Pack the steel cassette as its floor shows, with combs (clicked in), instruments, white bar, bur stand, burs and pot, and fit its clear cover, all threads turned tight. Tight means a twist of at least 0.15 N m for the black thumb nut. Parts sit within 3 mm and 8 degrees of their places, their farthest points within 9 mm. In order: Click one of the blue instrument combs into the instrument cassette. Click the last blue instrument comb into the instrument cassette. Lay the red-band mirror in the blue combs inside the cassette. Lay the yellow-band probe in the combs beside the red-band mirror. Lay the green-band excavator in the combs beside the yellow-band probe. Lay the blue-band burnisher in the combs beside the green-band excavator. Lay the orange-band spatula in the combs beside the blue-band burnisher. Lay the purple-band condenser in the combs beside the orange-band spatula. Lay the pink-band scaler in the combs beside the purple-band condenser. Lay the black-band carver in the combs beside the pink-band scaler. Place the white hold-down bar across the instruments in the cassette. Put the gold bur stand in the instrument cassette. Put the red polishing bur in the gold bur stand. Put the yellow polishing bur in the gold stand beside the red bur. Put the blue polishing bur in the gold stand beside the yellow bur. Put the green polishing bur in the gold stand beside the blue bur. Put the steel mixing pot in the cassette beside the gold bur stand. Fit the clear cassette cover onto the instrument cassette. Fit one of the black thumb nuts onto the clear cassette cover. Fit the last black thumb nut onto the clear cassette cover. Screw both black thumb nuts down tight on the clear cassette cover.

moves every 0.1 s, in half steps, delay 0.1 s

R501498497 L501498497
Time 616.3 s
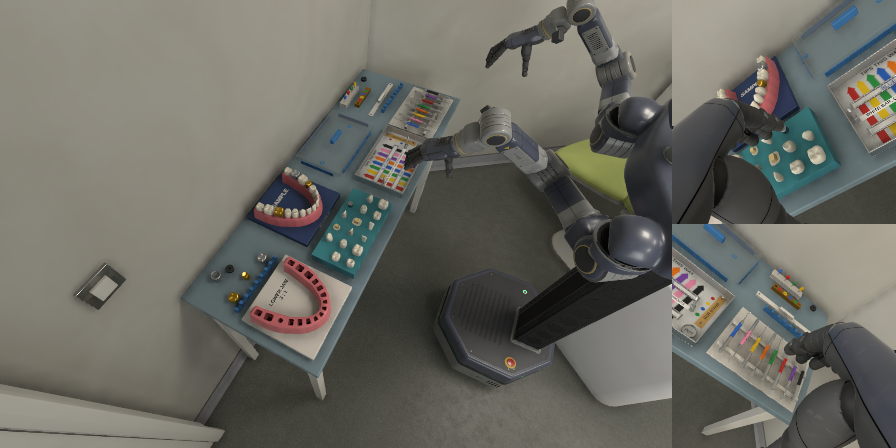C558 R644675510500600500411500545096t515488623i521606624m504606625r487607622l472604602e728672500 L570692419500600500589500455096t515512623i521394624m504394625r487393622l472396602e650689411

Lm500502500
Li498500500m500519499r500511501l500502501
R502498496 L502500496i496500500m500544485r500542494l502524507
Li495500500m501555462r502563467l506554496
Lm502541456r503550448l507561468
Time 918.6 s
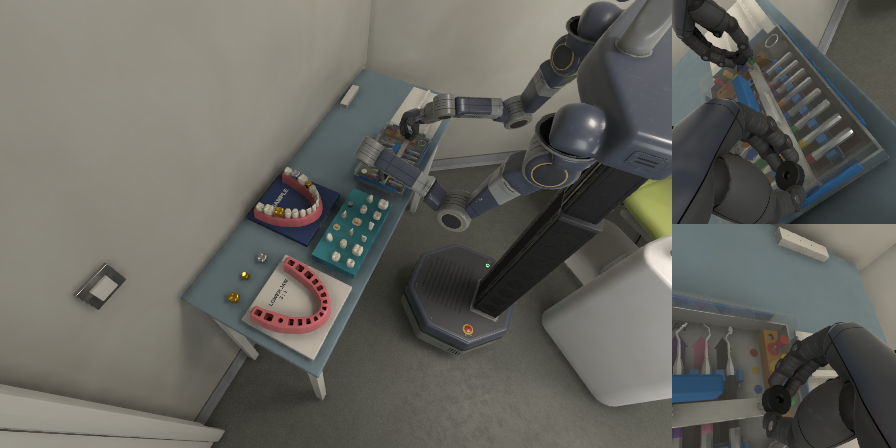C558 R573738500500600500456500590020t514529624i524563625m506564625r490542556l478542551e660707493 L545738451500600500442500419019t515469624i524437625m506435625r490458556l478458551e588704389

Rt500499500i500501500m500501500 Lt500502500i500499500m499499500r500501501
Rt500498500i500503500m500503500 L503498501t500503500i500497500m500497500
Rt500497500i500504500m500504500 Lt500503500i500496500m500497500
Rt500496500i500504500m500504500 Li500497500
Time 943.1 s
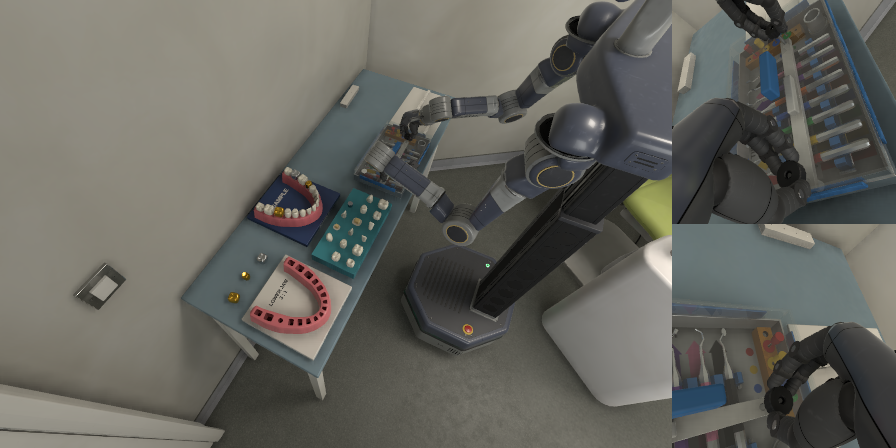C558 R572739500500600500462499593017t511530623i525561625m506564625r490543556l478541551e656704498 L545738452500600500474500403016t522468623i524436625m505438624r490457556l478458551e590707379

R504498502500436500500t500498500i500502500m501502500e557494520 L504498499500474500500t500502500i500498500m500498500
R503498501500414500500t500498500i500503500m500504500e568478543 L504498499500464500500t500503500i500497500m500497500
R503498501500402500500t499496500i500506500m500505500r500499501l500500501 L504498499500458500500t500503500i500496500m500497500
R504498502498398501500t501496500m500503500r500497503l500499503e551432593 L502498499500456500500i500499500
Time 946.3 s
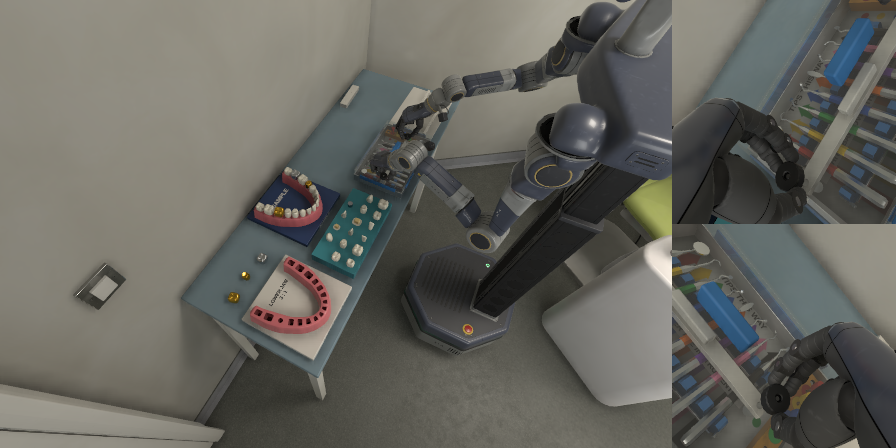C558 R573739501499600500401499516019t507531623i525565625m506564625r490541557l478540552e675690519 L545738452500600500551500414022t516472624i524435625m505435625r490458557l478459551e608711375

Rt503492500i499507500m500507500r500499502l501500502 Lt500506500i500494500m500495500r500501502l501500501
Rt505493501i499505500m500505500r500499506l500500503 L502498499i500496500m501496500r500501504l501501505
Rt505495501l500499503 Lt500503500
Rt504498501l501498503
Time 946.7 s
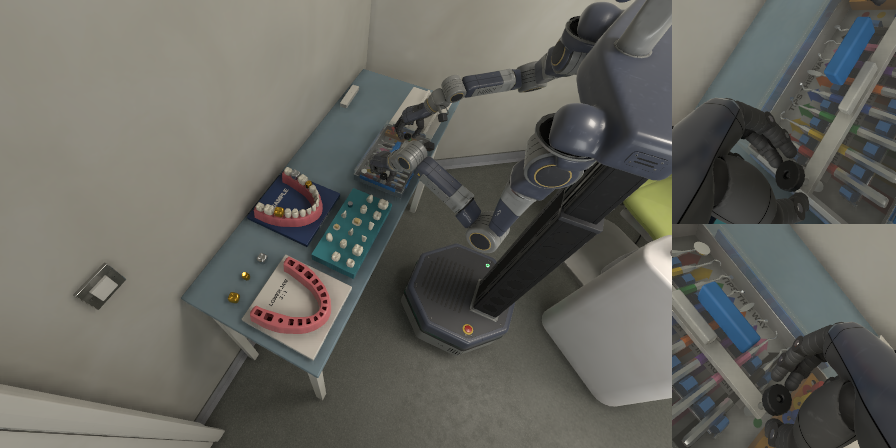C558 R573739501499600500401499516033t511523624i524571625m506571625r490540561l478540554e675690519 L545738452500600500551500414033t516477624i524430625m506430625r491459560l479460554e608711375

Rr500500502l501498503 Li500499500m500499500r500500502l500500502
Rr500500502 Ll500500502
R502498499t501500500r500500502l500500502 Li500499501r500500502
R502496499r500500502 L502498499r499500502l500500502
Rr500500502 L502496499
R501490497l500501501 L501490497r500500502
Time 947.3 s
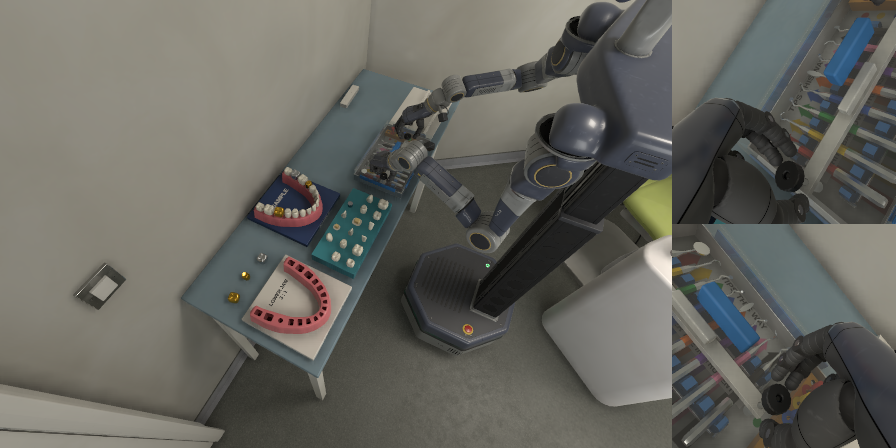C558 R573739501499600500401499516034t515522625i524571625m506571625r490540565l479538558e675690519 L545738452500600500551500414034t516478624i524428626m506429625r490460563l478460558e608711375

R502482499 L501482497r500500502
R507468500 L502468492l501501501
R517454503 L503454483
R528440510 L504440471
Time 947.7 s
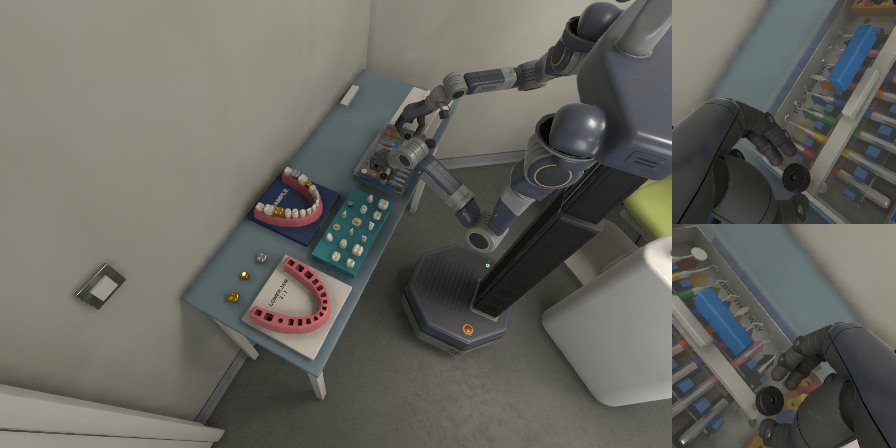C558 R573735501499600500401499516034t515522625i524571625m506571625r490540566l478539559e675689520 L545734451500600500551500414034t516478624i524429626m506429625r490460566l478461559e607711376

R538432513e525466522 L508430458
R542430515 L510430454
R542436515 L509436456
R534450511 L506450462
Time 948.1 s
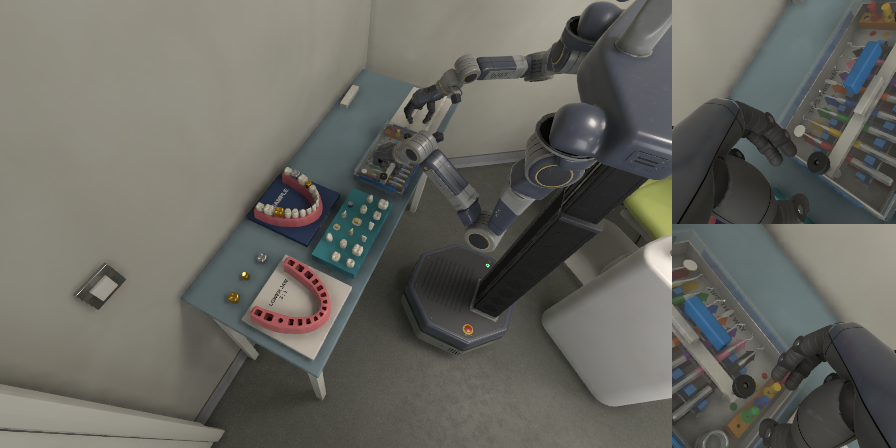C558 R580721504499600500401499516034t515522625i524571625m506571625r490540566l478539559e681683524 L547720443499600500551501414034t516478624i524429626m506429625r490460566l479461560e606711376

R523466506 L504466473
R512482504 L502482484
R504492499
hold
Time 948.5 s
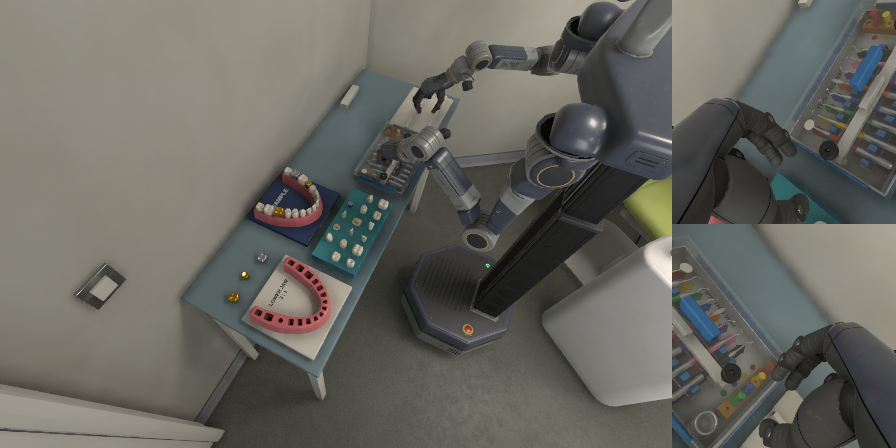C558 R586713506499600500401499516034t515522625i524571625m506571625r490540566l478539559e685679525 L548712438500600500551500414034t516478624i524429626m506429625r490460566l479461560e604710376

hold
R502500499
hold
hold
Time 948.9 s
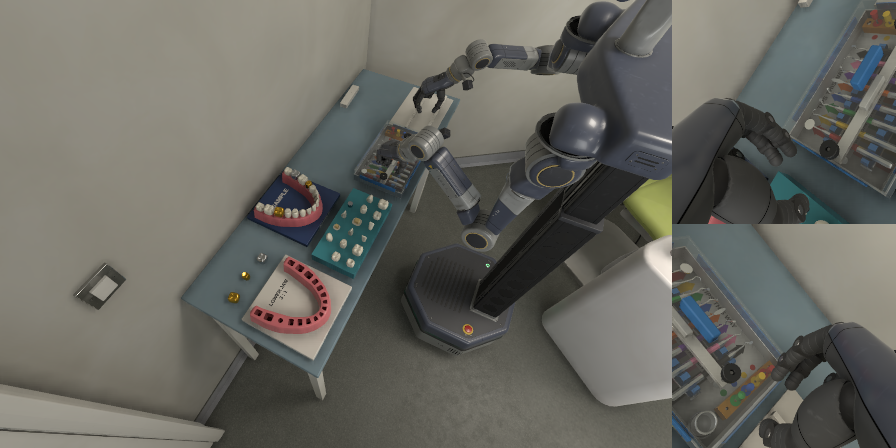C558 R586712506499600500401499516034t515522625i524571625m506571625r490540566l478539559e685679525 L547712438500600500551500414034t516478624i524429626m506429625r490460566l479461560e604710376

hold
hold
hold
hold
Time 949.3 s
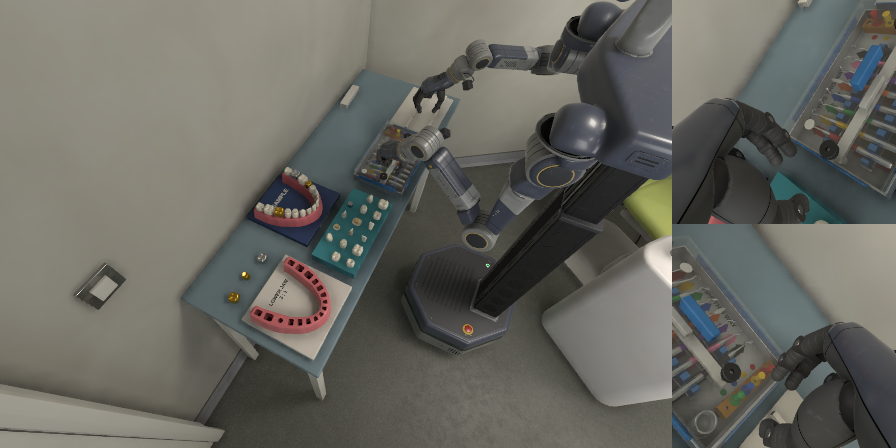C558 R586713506499600500401499516034t515522625i524571625m506571625r490540566l478539559e685679525 L547712438500600500551500414034t516478624i524429626m506429625r490460566l479461560e604710376

done
